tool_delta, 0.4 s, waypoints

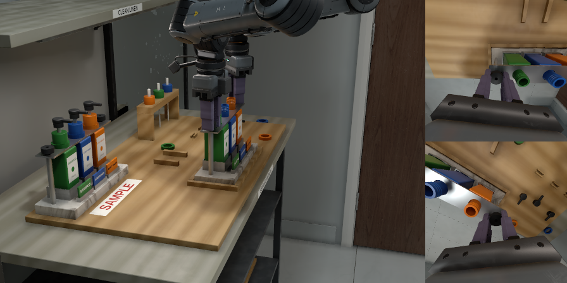R 63 408 1482, 0 100 0, -41 0 91, 25. L -5 408 1256, 0 100 0, 45 0 89, 25. Base. Camera 580, 0 34 94, 100 0 0

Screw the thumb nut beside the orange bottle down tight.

R501500500500500556475 L501500501500500557476 B500500500
